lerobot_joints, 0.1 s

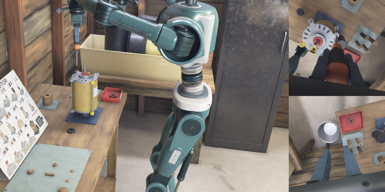R joints 117 71 -102 118 104 -98 47, 374 -311 384, 0 -1 -100, 0 100 -1, 25. L joints 104 -4 -97 53 106 -92 -108, 532 -50 380, 0 0 -100, 28 -96 0, 29. Torso joints 482. Base. Camera 61 1607 921, 7 -90 -43, -99 -11 7
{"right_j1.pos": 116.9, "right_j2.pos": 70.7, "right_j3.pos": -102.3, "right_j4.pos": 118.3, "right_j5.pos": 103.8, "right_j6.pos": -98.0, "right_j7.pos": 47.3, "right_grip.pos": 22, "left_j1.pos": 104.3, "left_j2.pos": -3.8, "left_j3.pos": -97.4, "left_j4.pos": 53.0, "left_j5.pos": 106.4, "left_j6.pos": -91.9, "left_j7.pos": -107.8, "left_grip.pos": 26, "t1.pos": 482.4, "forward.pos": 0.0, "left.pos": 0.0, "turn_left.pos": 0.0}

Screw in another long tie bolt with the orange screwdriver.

{"right_j1.pos": 116.7, "right_j2.pos": 70.8, "right_j3.pos": -102.5, "right_j4.pos": 118.4, "right_j5.pos": 103.6, "right_j6.pos": -97.8, "right_j7.pos": 47.3, "right_grip.pos": 22, "left_j1.pos": 105.0, "left_j2.pos": -3.8, "left_j3.pos": -99.2, "left_j4.pos": 53.2, "left_j5.pos": 108.4, "left_j6.pos": -90.8, "left_j7.pos": -78.0, "left_grip.pos": 1, "t1.pos": 484.3, "forward.pos": 0.0, "left.pos": 0.1, "turn_left.pos": 0.0}
